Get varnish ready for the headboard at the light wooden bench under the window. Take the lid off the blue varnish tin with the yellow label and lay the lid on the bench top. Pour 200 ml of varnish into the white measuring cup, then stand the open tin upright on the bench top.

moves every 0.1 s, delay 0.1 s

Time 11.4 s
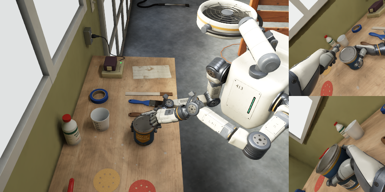C544 R503760452483503402401500517096t515488622i521612620m504607625r488608621l472612597e601761508 L522733435483598505595517475000t564404580i523442588m505441592r487445587l471449576e604695381

Rt500513503i500495502m500491501r500496501
Rt500525503i500490503m500487501r500494502l500499500
Rt500527503i500489503
Rt500527503m500485501r500493502l500499501
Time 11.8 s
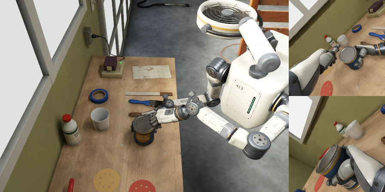C544 R503760452483503402401500517096t515489623i521609621m504606625r488608621l472612597e601761508 L522733435483598505595517475000t564404580i523442588m505441592r487445587l471449576e604695381

Rr500492502l500498502
hold
Rl500499500
Rl500495503
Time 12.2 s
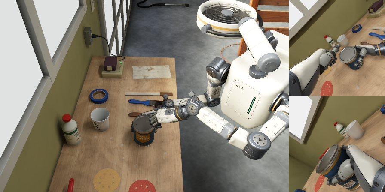C544 R503760452483503402401500517096t515490623i521608621m504606625r487608621l472610599e601761508 L522733435483598505595517475000t564404580i523442588m505441592r487445587l471449576e604695381

Rl500499501
R500499501t499526503r501492502l500498502 L500501500
R500496501e498498508 L499502500
R501492498t498525502i500490503m501483501l500497502e497496515 L498504501
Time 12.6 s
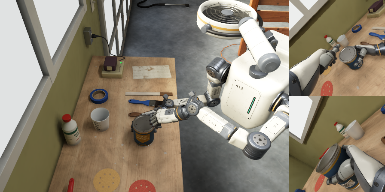C544 R503760452483503401401500517096t516490623i521609620m504607625r487608621l472608600e601761508 L522733435483598504595517475000t564404580i523442588m505441592r487445587l471449576e604695381

R504488494e497495518 L497506501
R510489487l500497502e499495519 L497508501
R517492479e501494519 L497509501
R522496474e503495513 L497509501
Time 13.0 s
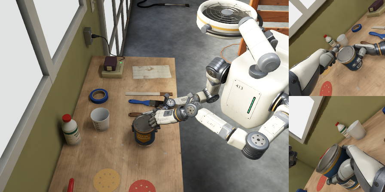C544 R505757449483503402401500517096t516491623i520609620m504607625r487608621l472607601e600759515 L521735435483599505595517475000t564404580i523442588m505441592r487445587l471449576e603696382

R525499471e509498500 L496508501
R522503475500499501500t496524502i501489503r501491502l500497502 L496508501
R516506482 L496509501
R509508490e496499507 L496509502
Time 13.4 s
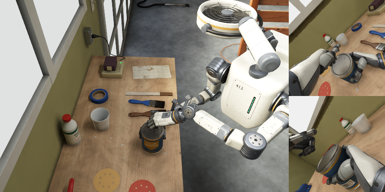C544 R514757438483503401401500517096t516490623i520609620m504607625r487608621l472606601e603757517 L519739435483599504595517475000t564404580i523442588m505441592r487445587l471449576e602698384

R504508496 L497508501
R502507499 L497506500
R501505501 L498504501
R500503501t495523502m501482501 L499502501
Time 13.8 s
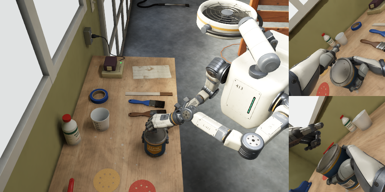C544 R517760435483503401401500517096t516490623i520609620m504607625r487608621l472606601e599757522 L518743436483599504595517475000t564404580i523442588m505441592r487445587l471449576e601700385

hold
hold
L493504502501500502500
L485508505501500505500
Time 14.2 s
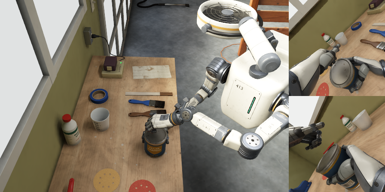C544 R517760435484503401401499516096t516490623i521609621m504607625r488608621l472606601e598756523 L517743436483598505595518475000t564404580i523442588m505441592r487445587l471449576e601701386

Rt493523502i500489503r501491502 L478511507502500508500
L474513508503500510500
L473514508502500510500
L474515508502500509500
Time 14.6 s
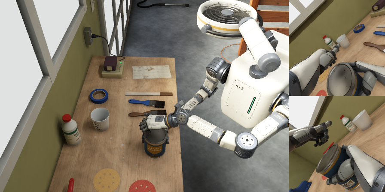C544 R517760435484504401401499516096t516490623i521609621m504607625r488608621l472606601e598756523 L507749439471596508592530476000t564404580i523442588m505441592r487445587l471449576e598708392

L479517506502500507500
L485520504
L492522502
Rt492522502m501482502 L499520500e501509505
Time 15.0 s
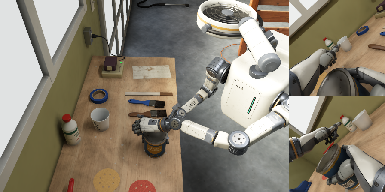C544 R517760435484504401401499516096t516490623i521609621m504607625r488608621l472606601e598756523 L499755441464593510590537476000t564404580i523442588m505441592r487445587l471449576e596713397

L504514498e504507498
L507507497e506506493
L509502497e507505490
L510499498e507503490
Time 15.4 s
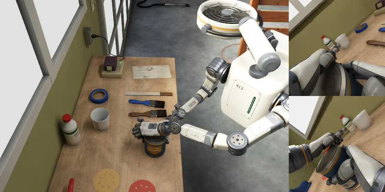C544 R517760435483503401401499517096t515490623i521609621m504607626r488608621l472606601e598756523 L501762441464593509590537476000t564404580i523442588m505441592r487445587l471449576e598717396

L507495498e504499492
L504492499l500501499e502496494
L503490500e501495495
L502488501r501502499e501495496
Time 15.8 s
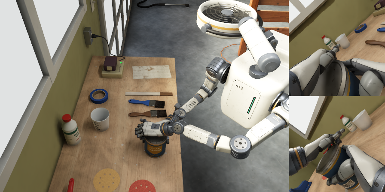C544 R517760435484503401401499516096t515489623i521608621m505606626r488608621l473606601e598756523 L503760440464593510590537476000t564404580i523442588m505441592r487444588l470448577e599716394

L501486501i500500499l501501497e500493496
L500485501r501503498
Rt496523503 L500486500r500503497l500501497
L500491499r500501499
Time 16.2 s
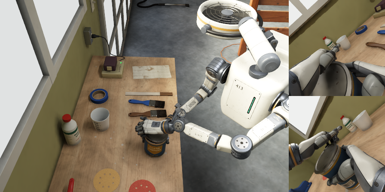C544 R517760435484503401401499516096t514489623i521608621m505606626r488608621l472606601e598756523 L504755440464593510590537476000t564404580i523442587m505441592r488445587l471450574e599713393

L500496500r500499500l500500501
hold
hold
L496500501
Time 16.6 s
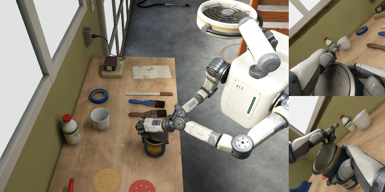C544 R517760435484503401401500516096t515489623i521608621m505606626r488608621l472606601e598756523 L504753440464593510590537476000t564404580i523442587m505441592r488445587l471450575e599712392

L492499502m501500500r499500500
Rt495523502m500483501l501498501 L493494502499500499500
L498488500499500497500
L509486495498499492500m499500500
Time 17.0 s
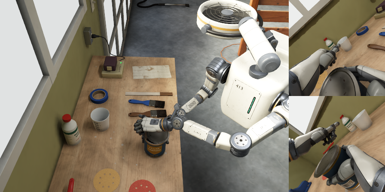C544 R517760435484503401401500516096t515489623i521608621m505606626r488608621l472606601e598756523 L501752441465593509590536476000t564404580i523442587m505441592r488445587l471450575e597711394

L520486492496500487500m499500500
L525487490495500484500
L526488490496500483500
L523489492497500485500
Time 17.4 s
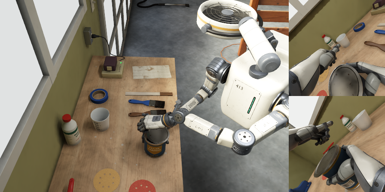C544 R517761435484504401401499516096t516489623i521608621m505606626r488608621l472606601e598756523 L511746437484599504596516475000t564404580i523442587m505441592r487445587l471450575e597700390

L517492494497500488500
Ri499489503m500482501 L509496497498501493500
hold
hold
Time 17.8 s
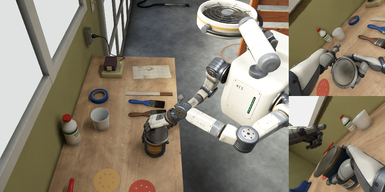C544 R517761435484504401401499516096t516489623i521608621m505606626r488608621l472606601e598756523 L517743435498600500597502475000t564404580i523442587m505441592r487445587l471450575e597697390

L500500500
hold
Lt501501500i500500501
Lt511511504i499495509m500497503r500499501
Lt519540520i499479524m500487513r500495509l500498504
Lt505575534i499453526m500461521r499473523l501485520
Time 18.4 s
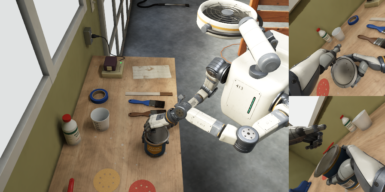C544 R517761435484504401401499516096t516489623i521608621m505606626r488608621l472606601e598756523 L517743435498600500597502474000t575417586i522436600m505437597r487444590l471449576e598697390

Ri500488503r501491502l501498501 Lt469598531i499440510m500445515r499445523l501456526
Lt439593509i499452496m500446502r500437509l500435508
Lt447560494i499474491m500473497r502457496l499447491
Lt469529488m500484494r502481493l499473485
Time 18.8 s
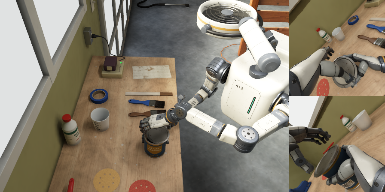C544 R517761435484504401401499516096t516489623i521608621m505606626r488608621l473606601e598756523 L517743435498600500597502474096t529526615i521373609m504377611r487379610l470386595e598697390

Lt487510493i500497498r501490495l500490490
Lt496501499i500505504m500501503r500500503l501501501
L500505502t498496503i500506505l501501501
L500512504t499495504e500502501
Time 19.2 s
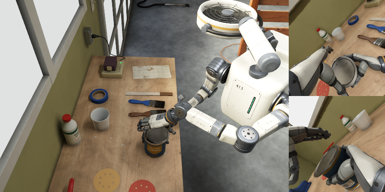C544 R517761435484504401401499516096t516489623i522608621m505606626r488608621l473606601e598756523 L517743435498600500597502474096t517535609i521373610m504373611r488373608l471380590e598697390

L501517505t498496503r500502501
L501518504t499498501i500503502m500503502r500502501l500501500
L501516503i500502501m499500500
L499512501t500496501i500504502m500501501r500504503l500502502
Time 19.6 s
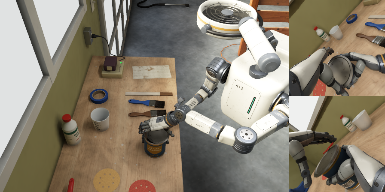C544 R517761435484504401401499516096t516489623i522608621m505606626r488608621l473606601e598756523 L518750436498600500597502474096t515530613i521378613m504377614r488377611l472383592e597699391

Lt500496502i500503503m500503503
L499501500t500497502i500503503m500504504r500505504l500502501
L498498500t500503498i500504503m500505504
L498497500t500502499i500502501m500501500r500505503l500503503
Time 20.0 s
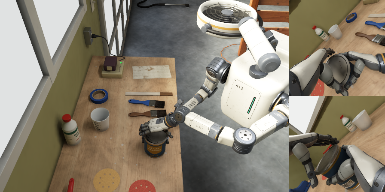C544 R517761435484504401401499516096t516489623i522608621m505606626r488608621l473606601e598756523 L517752437498600500597502474096t515527614i521382617m504381618r488382615l473388597e597701391

L498497501t500496502i500503502m500502500
L498498501t500496503i501504503m500505503r499503502l499500500
L498498501t500491505m500504503
Lt500497502m500503503
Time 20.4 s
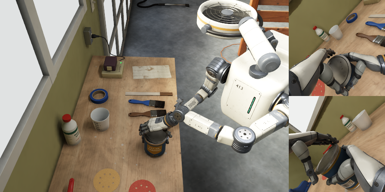C544 R517761435484504401401499516096t516489623i522608621m505606626r488608621l473606601e598756523 L516751437498600500597502474096t515524617i521386620m504385620r487386618l472389597e596701392

Lt500496502
Lt500499500i500502501m500501500
Lt500501500i499500500m500501500
Rt494523502m499482501r502490502l501499501 Lt500499500i500501500m500501500
Lt500499501i500503502m500502502r500503502l500502502
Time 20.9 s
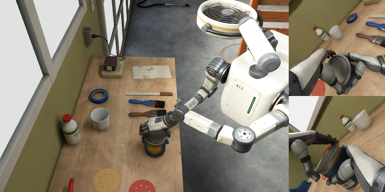C544 R517761435484504401401499516096t516489623i522608621m505606626r488608621l473606601e598756523 L516751437498600500597502474096t515521618i521388621m504387621r487386618l472389597e596700392

Lt500493504i500505503m500504503r500506503l500505503
Lt500491505i500505503m500505503
Rl501500500 Lt500494503i500506503m500506503r500506502l500506504
Lt500497500i500503501m500501500r500506501l500504502
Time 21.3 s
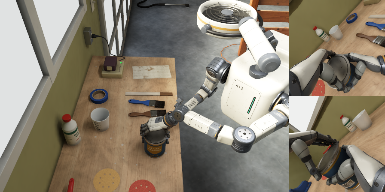C544 R517761435484503401401500516096t516490623i521608621m504607626r488608621l473606601e598756523 L516751437498600500597502474096t515517621i521390623m504391624r487392621l472396602e596700392

Lt500493502i500506503m500501500r500505501
Rr502491502l499498501 L500501500t500490503i499506502m500501500
L500499500
L500496500
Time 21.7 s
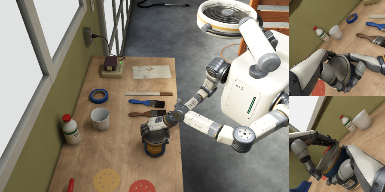C544 R517761435484503401401500516096t516490623i521608621m504607626r488608621l473606601e598756523 L516751437498600500597502474096t515516621i521392623m504393625r487396622l472399604e596700392

Rt495523502m500482501l500502499 L499490500
L499484499500499500500
Ri499489503m500483501l499499500 L499480494500498500500
Rl499497502 L498481487500497500500t499494501r501502501
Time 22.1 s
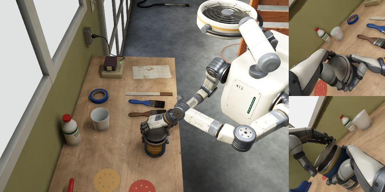C544 R517761435484503401401500516096t516490623i522609621m505607626r488608621l473607600e598756523 L516746437498600500597502475096t515515622i521391623m504393625r487396621l472399604e596698392

L496486477500496500500
Ri500488503m500482501l500502499 L494490468500494500500
Rr501490503l500501500 L493493464500492500500
L493494464500492500500e505494492
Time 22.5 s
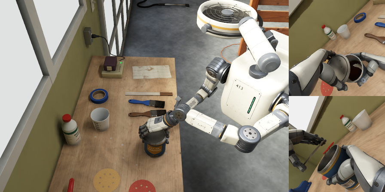C544 R517761435484503401401500516096t516490623i522609621m505607626r488608621l472607600e598756523 L514740425498600500598502483096t516514622i521390623m504392625r487395622l472399604e598696389

Rm500483501l500496502 L493494464500492500500
Rm500482501r501489503l500498501 L493494463500492500500
L494495465500493500500
L494495466499493500500
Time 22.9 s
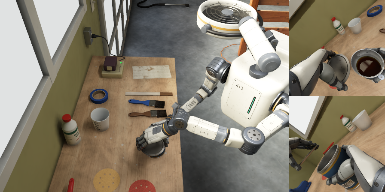C544 R517761435484504401401499516096t516490623i522608621m505606626r488608622l472606601e597755524 L511737408498600500600502496096t516513622i521390623m504392625r487395622l472399604e600694386

L495496473499494500500
L497497482500496500500t497496501i500507503m500502500r500502500
L498498491
hold
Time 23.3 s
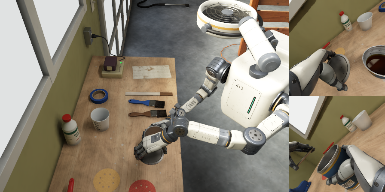C544 R517761435484504401401499516096t516490623i522608621m505606626r488608622l472606601e597756524 L510735399498600500600502502096t514515622i521391623m504393625r487395622l472399604e601693385

hold
hold
L500500500t501495501i500508502r501503501
hold
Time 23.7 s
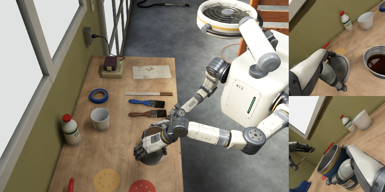C544 R517761435484504401401499516096t516490623i522608621m505606626r488608622l472606601e597756524 L510735399498600500600502502096t514515622i521391623m504393625r487395621l472399604e601693386

Re503502498
hold
R501501499
hold
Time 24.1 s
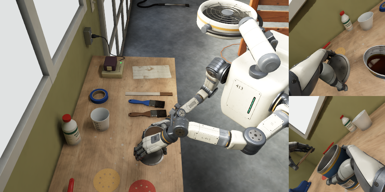C544 R517761435484504401401499516096t516490623i522608621m505606626r488608622l472606601e598756523 L510735399498600500600502502096t516514622i522392623m504393624r488396622l472399604e601693385

hold
Lt497496501i499506503m500502501r500502500
Re500500500
R501500499e500500500
Re500500500
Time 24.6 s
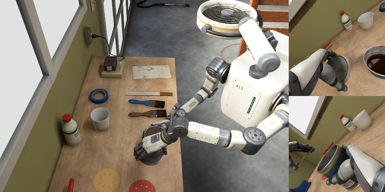C544 R517761435484504401401499516096t516490623i522608621m505607626r488608622l472606601e598756523 L510735399498600500600502502096t514515621i521391623m504393625r487396621l472399604e601693385

Re500500500
Re500500500 Lt500495502m500502500r500503501
Re500500500
R501500499e500500500
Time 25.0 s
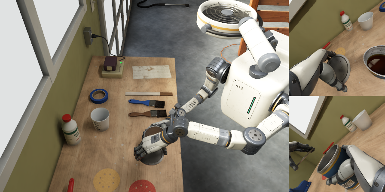C544 R517761435484504401401499516096t516490623i522608621m505607626r488608622l472606601e599756523 L510735399498600500600502502096t514517621i521392623m504394625r487397622l472399604e601693385

Re500500500 Lt501492502m500500499r500501500
R501500499499499500500e500499500 L501501500
R500498499t494523502l501499501e499500500 L506502503
R500495500e500499501 L512504506499500500500
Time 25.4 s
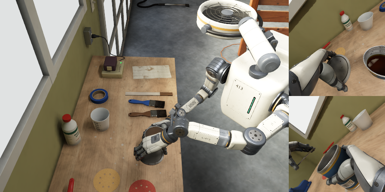C544 R517761435485504401401499515096t516490623i522608621m505607626r488608622l472606601e598756523 L510736399498600500600502502096t515515622i521391623m504393624r487396621l472399604e601693385

R499490501499501500500e512502488 L519510508498501500500t499495501m500502501r501503501
R497484503500502500500e498498504 L523518510497501500500
R494481507502505500500e491496513 L520529509497501500500e511508489
R489475514503508501500 L512538506497501499500
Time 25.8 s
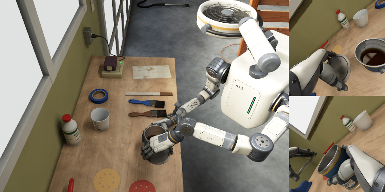C544 R517759435484505401401500516096t514490623i521609621m504607626r488608622l473606601e601757520 L518742403498600496600503501096t516514622i521391623m504393625r487396622l472399604e606695379

R479468524504514503500 L506544503
R470465534506520504500 L503547502499501500500
R464469542507523505500e497499502 L503546502498501500500t497495501r501502500
R465479542507521504500t497523502l500499500 L503541502
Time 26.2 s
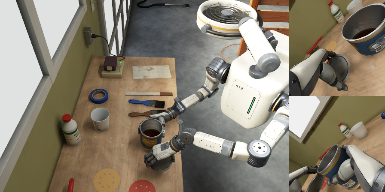C544 R509750444468512406405496531096t514490623i521609621m504607626r488608622l473606601e599756523 L521761404498600494600502500096t516514622i521391623m504393625r487396622l472399604e607703379

R469491535507517502500 L502535502499500500500
R471495532507515502500t498523502i500487503m500482501l499501500 L502528501499500500500
R471497534507514502500 L502520500e500508503
R470497535507514501500 L501513500e500504502
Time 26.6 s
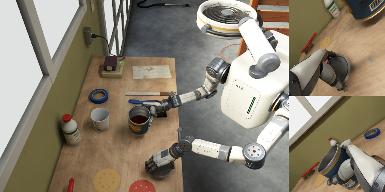C544 R495747460445520419416488553096t514490623i521609621m504607626r488608622l472607600e597757521 L522775405499600492600501499096t515514622i521391623m504393625r487396621l472399604e607711381

R470497534507514501500i500488503r502490502l500498501e486503494 L500508500e500503501
R470496533507515502500e485503492 L501505500t500496501i500505502l500501501
R470496533507515502500i500487504r502489502l499501499 Lt500499500i500502501m500501500r500501500l500499500
R470496533507514502500 L500500500t500501499i500499499m500499499r500499500l500499499
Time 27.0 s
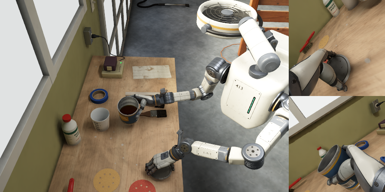C544 R481746476429526435430481569096t514490623i520609621m504607626r488608621l472606601e592758519 L522779404499600492600501499096t515515622i522391623m504393625r487396621l472399604e607713382

R471497533507514502500 Lt499503498i500497498m500497498r500497500l500496498
R471496532507514502500t499523502r502490503l501499501e480502487 Lt500505497i500493496m500494497r500494499l501497498
R470496533507515502500e477501487 Lt500509495i500489493m500490494r500487493l500490494
R470496532507514501500 Lt501507496
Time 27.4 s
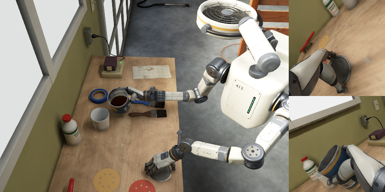C544 R465745493415530457448470580096t514490623i520609621m504607626r488608622l472607601e581759512 L522779404499600492600501499096t515521618i521388621m504386621r487389619l473396602e607713382

R472497528508513501500 Lt499503498i500492495
R476496522509511501500m500483501l500498501 Lt500500499i500494495l499493494
R482497512510508499500m500482501r502489502l499501499 Ll499494495
R486496503511506498500 Li500495496
